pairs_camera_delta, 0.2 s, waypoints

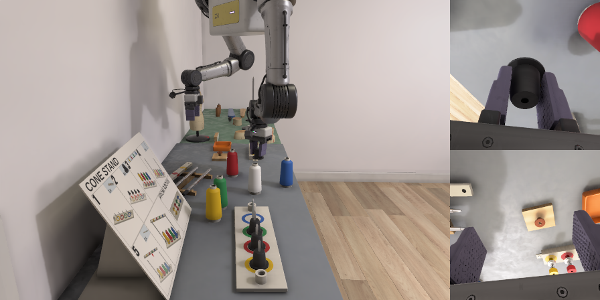R -149 -159 1545, 1 96 28, 14 -28 95, 94. L 134 6 1337, 1 96 29, -78 -18 60, 30. Base. Camera 497, -1 -96 -29

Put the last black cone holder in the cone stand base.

R: position x=+0 y=+0 z=+0 rotation rx=+0.1 ry=-0.1 rz=+0.0 | L: position x=-6 y=-15 z=-52 rotation rx=-0.4 ry=+2.9 rz=+0.7 grip=-8 | base forward=+0 left=+0 turn_left=+0.0
